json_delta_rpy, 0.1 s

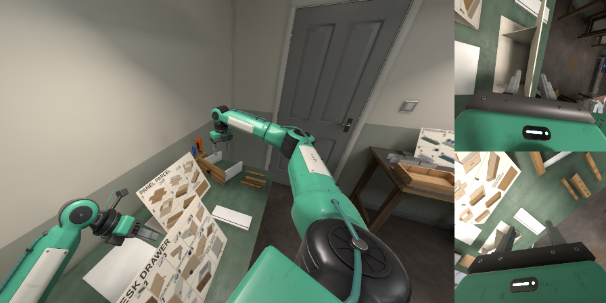R 645 -563 369, -1 0 -100, -27 -96 0, 66. L 502 -99 295, -29 -54 -79, -79 -34 52, 40. Base. Head -46 30. Camera 120 -67 787, 60 -62 -50, -72 -70 0

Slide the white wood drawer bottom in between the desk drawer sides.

{"left": {"position": {"x": -5.4, "y": -6.1, "z": -7.9}}}
